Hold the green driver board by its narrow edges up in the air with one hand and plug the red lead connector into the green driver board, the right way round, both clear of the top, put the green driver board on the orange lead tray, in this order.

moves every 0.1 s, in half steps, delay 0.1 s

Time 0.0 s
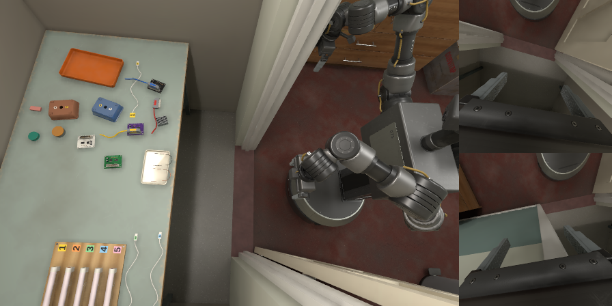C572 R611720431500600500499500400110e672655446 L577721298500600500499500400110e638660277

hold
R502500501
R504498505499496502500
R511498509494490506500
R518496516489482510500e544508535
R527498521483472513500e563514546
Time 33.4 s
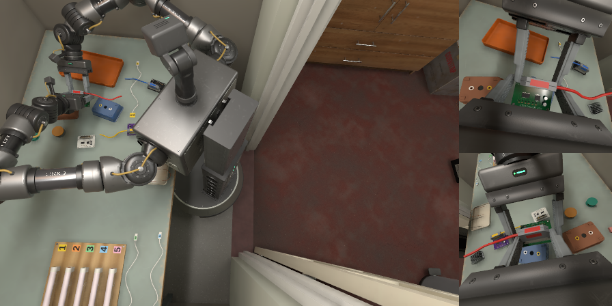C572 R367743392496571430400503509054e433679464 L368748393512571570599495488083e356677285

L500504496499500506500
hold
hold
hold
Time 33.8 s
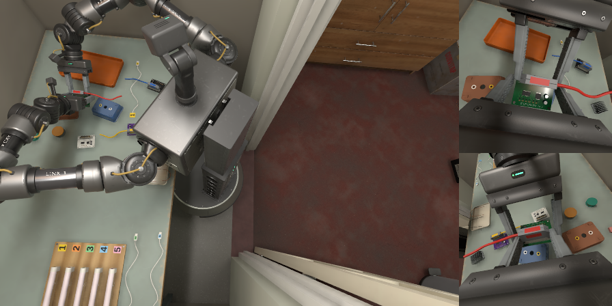C572 R367743392496571430400503509054e433679464 L368748392510572569599498488083e356677286

L500500500500500500460
L500500500500500500460
L500500500500500500460
L500500500500498500460
L500500500500498500490
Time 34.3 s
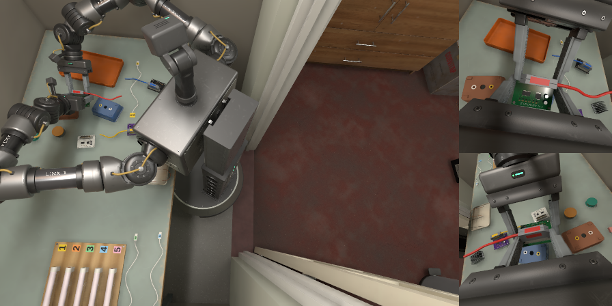C572 R367743392496571429400503509054e433679464 L368748392510572569599498488074e356677286

L500500500500500500490
L500500500500500500490
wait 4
R502512501
R502522501499500502500
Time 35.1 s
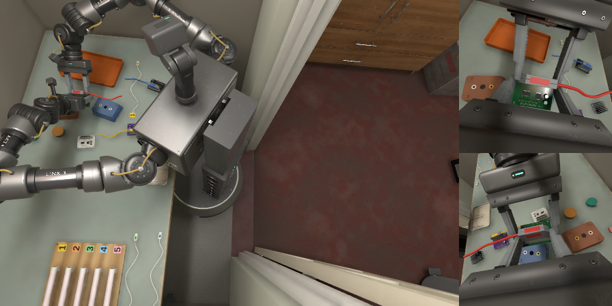C572 R367743392496571429400503509054e433679464 L368749392510572569599498489074e356677286

R503528502500498507500
R503526502503498514500
hold
R504518500505500503500 L502484501
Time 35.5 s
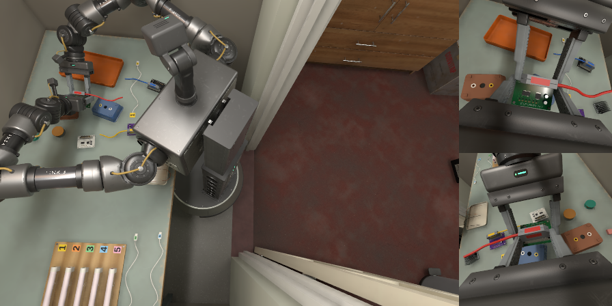C572 R367745392492569428400497508054e434680466 L368750392509573568599498489074e355677287

R503518499503502488500
R500520500501506475500
R500522500501506475500
R500520500503504488500
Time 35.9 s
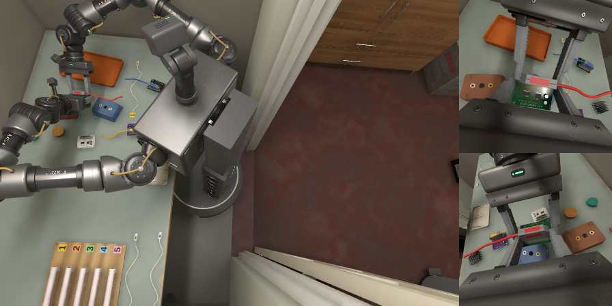C572 R367745392498569428401507510054e433681464 L368750393510573568599497489074e355677287

R503520499505498508500
R506518499506496518500
R506518499506496518500
R503518499505498508500
